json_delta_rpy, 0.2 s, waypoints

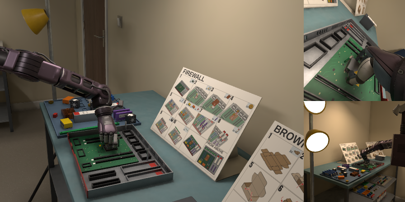R 511 -526 17, 0 -3 -100, -23 -97 2, 21, tips 14 16 91, 14 62 91, 5 38 54, -9 35 48, -18 34 44. Base. Camera 48 -1379 554, 56 75 -34, 81 -59 4

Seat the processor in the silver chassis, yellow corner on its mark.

{"arm": {"position": {"x": -3.4, "y": 1.6, "z": -5.3}, "rotation": {"roll": 1.1, "pitch": 4.9, "yaw": 0.5}, "grip": 0.08, "thumb": {"thumb_x": 0.1, "thumb_y": 4.3, "thumb_z": -0.7}, "index": {"index_x": 0.7, "index_y": -4.4, "index_z": -1.4}, "middle": {"middle_x": 0.0, "middle_y": -1.0, "middle_z": 0.8}, "ring": {"ring_x": -0.2, "ring_y": 0.1, "ring_z": -0.2}, "little": {"little_x": 0.7, "little_y": -1.0, "little_z": 0.0}}, "base": {"forward": -0.1, "left": 0.1, "turn_left": 0.0}}
